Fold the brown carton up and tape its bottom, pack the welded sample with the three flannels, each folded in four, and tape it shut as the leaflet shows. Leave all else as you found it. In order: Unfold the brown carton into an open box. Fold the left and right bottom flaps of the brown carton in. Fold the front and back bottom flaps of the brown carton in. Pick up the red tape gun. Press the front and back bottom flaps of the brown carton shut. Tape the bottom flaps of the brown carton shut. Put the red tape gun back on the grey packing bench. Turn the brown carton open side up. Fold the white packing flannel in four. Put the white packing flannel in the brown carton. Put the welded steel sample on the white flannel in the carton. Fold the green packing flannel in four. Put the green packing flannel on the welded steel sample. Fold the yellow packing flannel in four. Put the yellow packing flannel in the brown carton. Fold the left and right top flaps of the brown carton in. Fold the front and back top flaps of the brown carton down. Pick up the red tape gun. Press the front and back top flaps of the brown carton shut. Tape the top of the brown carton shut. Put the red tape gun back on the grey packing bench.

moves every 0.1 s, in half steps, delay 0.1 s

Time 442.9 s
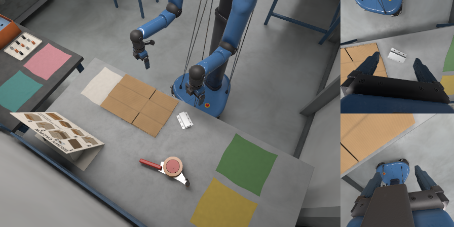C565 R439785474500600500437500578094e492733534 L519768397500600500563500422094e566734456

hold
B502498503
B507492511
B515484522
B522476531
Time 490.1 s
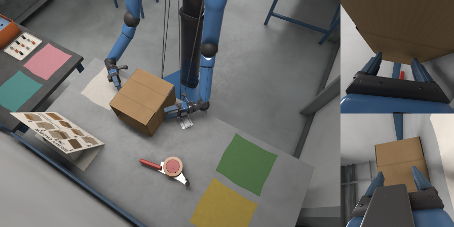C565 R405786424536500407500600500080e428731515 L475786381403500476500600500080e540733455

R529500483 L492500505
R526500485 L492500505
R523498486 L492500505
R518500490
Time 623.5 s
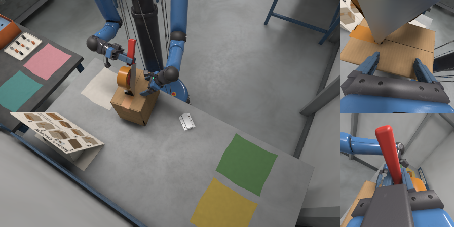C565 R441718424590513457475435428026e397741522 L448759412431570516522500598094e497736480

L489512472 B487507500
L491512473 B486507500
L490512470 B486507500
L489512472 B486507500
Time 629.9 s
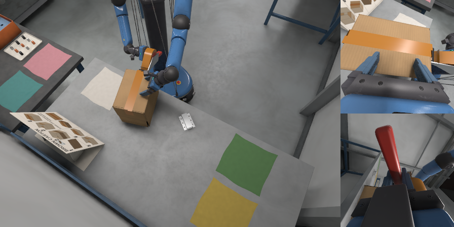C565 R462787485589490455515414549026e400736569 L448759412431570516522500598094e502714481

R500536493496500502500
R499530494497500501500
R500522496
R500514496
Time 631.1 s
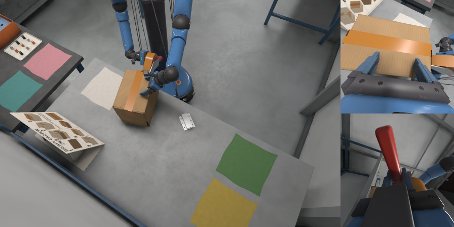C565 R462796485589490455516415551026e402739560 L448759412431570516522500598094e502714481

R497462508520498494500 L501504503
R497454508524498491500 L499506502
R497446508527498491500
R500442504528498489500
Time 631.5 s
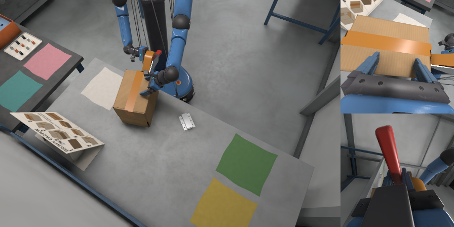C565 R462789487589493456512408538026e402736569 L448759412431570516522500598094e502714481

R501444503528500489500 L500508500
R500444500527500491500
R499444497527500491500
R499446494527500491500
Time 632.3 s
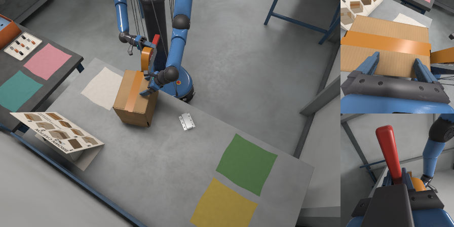C565 R461764486589502455497401489026e401728584 L448759412431570516522500597094e502714481

R494450482526500492500
R495450478527502491500
R494452475527502491500
R491454473525500490500
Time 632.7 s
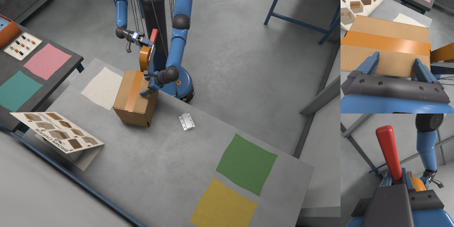C565 R460753482589507456490406466026e404727585 L448759412431570516522500597094e502714481

R490456470525500490500
R491458466527500491500
R491458466527500491500
R489460465527500491500
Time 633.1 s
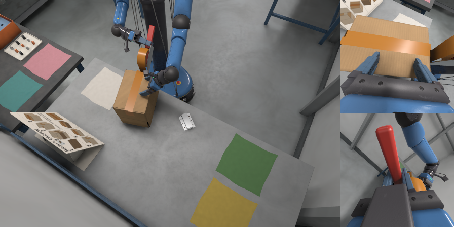C565 R458744476590510458484418446026e408730581 L448759412431570516522500597094e502714481

R488464462527500491500
R488466459524500491500
R489468458524500491500
R489474460524500491500
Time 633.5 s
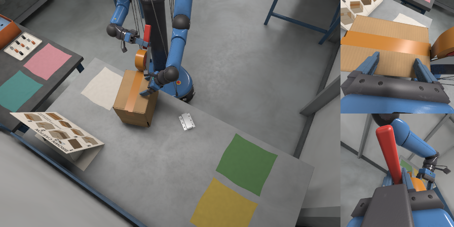C565 R455736467591513460479433429026e410735571 L448759412431570516522500597094e502714481

R489480465520500494500
R491484473514502497500
R495490478507502497500
R497496486501502498500
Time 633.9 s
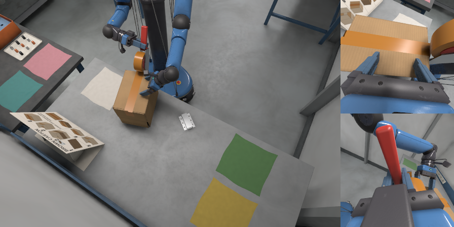C565 R453732461592515463476447419026e410739561 L448759412430570516522500597094e502714481

hold
R499500494
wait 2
L501510498
L501512498
L500514500
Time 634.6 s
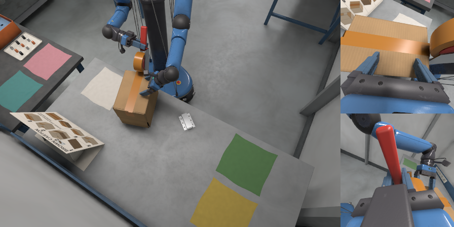C565 R453732460592515463475448418026e410740559 L448759412430570516522500597094e502714481

L500516500
R497500493497500501500
R496500491497498501500
R495498490499496502500
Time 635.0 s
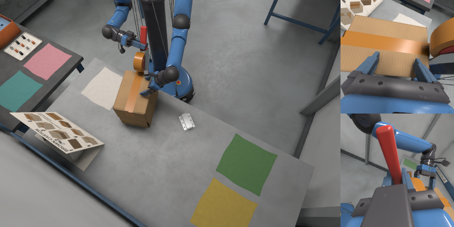C565 R453732460592515464476448418026e410740559 L448759412430570516522500597094e502713481

R494498487500496500500
R493498484500496500500
R492500486497496501500
R495502485497496501500 L499516497
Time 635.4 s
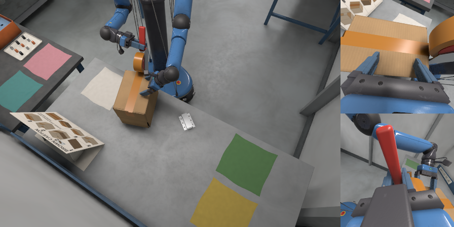C565 R452731459594516468479452415026e410741554 L448759412430570516522500597094e502713481

R497502486
hold
R497504489
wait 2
R498502492
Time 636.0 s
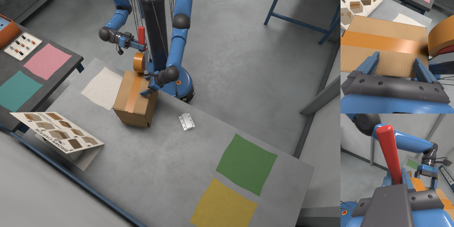C565 R451731459594515470481452414026e410742552 L448759412430570516522500597094e502713481

R500498496492500502500
R500496500489500503500
R500492504487502502500
R501490506487502502500
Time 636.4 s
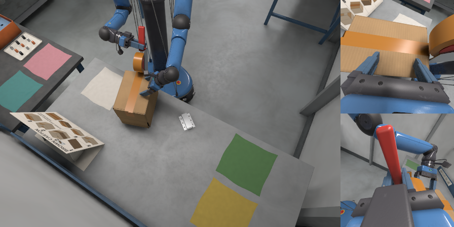C565 R451730459594515470481450416026e410741553 L448759412430570516522500597094e502713481

R503488507489500503500
R501490503490500501500
R499492497492500502500
hold
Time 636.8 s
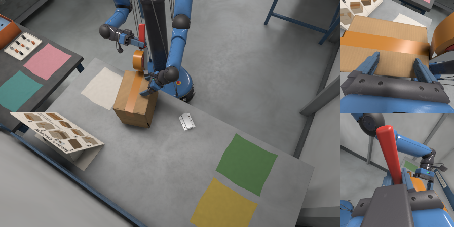C565 R452728461594514468481444419026e410741555 L448759412430570516522500597094e502713481

hold
hold
R503490507 L504508500
R508478514 L508496498
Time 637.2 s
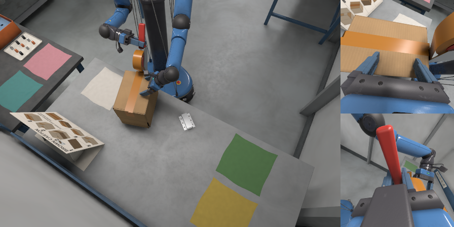C565 R452728461594515468482444419026e410741555 L448759412430570516522500597094e502713481

R509458512 L515478495
R506436506 L520462494497500501500
R501420498 L526462500492502502500
R498414487 L527472505485506502500
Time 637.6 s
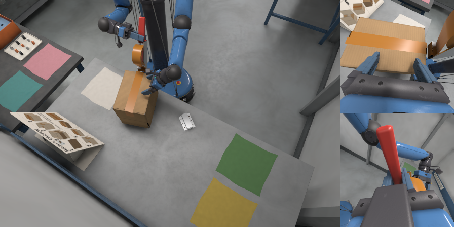C565 R453717463593515468482443420026e410741555 L452754411430570515522502597094e503714481

R486422465 L525484506481508505500
R474438446497500498500 L522494506480508506496
R470454439500504493500 L521498508477508507500
R468468445501506487500 L520498510477508507495
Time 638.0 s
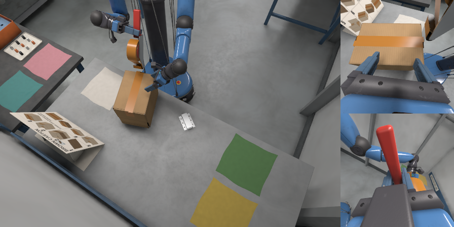C565 R449701454594514468481443420026e407743536 L457751412429570508528517595094e507719486

R471478459502510478500 L519498512478508505500
R476484471505514473500 L520496513478508505500
R477486476507516469500 L520496513477508507500
R477486476506514468500 L520498513477508507497
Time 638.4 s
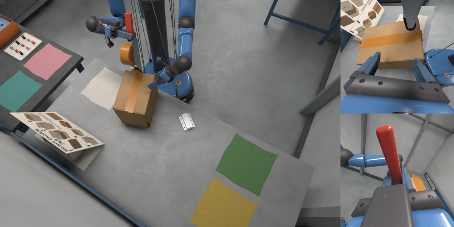C565 R443697445592499460465452420026e406743531 L462751414426567500532535588089e510725492

R475488473505514470500 L520498510478508505500
R472490469506514471500 L521498508478508505500
R471488470507514469500 L520498510480508506500
R472488473506514468500 L519496512480508506500
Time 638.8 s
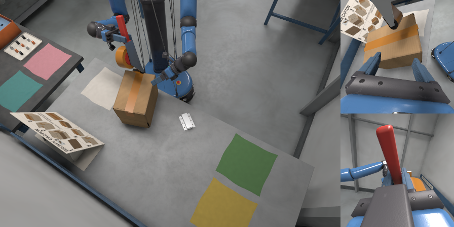C565 R437695438585481450447467422026e407743535 L466750417423563494535551578086e512729498

R472488473506514468500 L521496511477508507500
R470488472506514468500 L520496513477508507496
R470490472507514469500 L520496513478506505500
R469492471507514469500 L521496511478506505495
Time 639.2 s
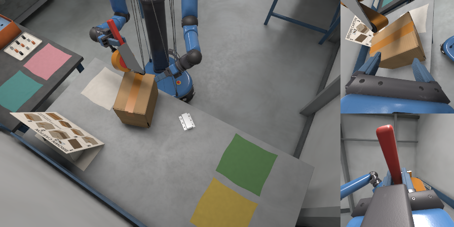C565 R430692432572464440433486428026e408743538 L471749419419558488537565566085e515732503

R467492470507514469500 L520496510477508507500
R467492470507512469500 L520498510477508507500
R465494469507512469500 L519496512478508505500
R464494471507514469500 L520496513478508505497
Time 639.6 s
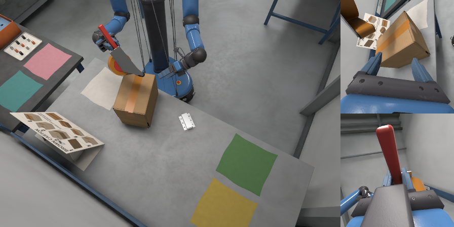C565 R423691424555454431425508434026e408743539 L475749421416551483537578551081e517735509

R464496471507514469500 L520496513478508505500
R464498471509514470500 L523498512478508505500
R462498470509514470500 L523498512478508505500
R461500471510512469500 L523498512478506505500
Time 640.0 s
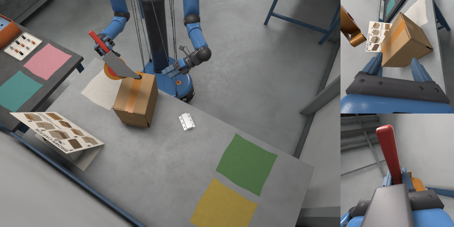C565 R414691417536448422422530444026e407743539 L480748424413545480536587535078e519736513

R460502470510512469500 L525498513478506505500
R460502470511512471500 L527500514476506504496
R459504472511512471500 L527502514476506504500
R459506472512514470500 L527502514478506505494
